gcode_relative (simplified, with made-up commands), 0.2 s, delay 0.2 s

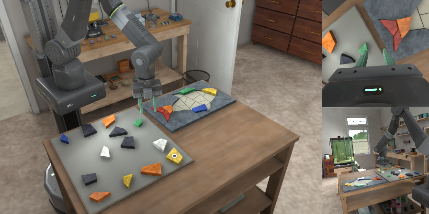R 535 119 73, 0 0 -100, 50 87 0, 45. Base. Camera 1300 -426 719, -65 52 -56, 64 77 -3

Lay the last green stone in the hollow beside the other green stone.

G91 G1 X-3.9 Y-9.2 Z-5.7 A0.3 B0.0 C0.9 S44.8
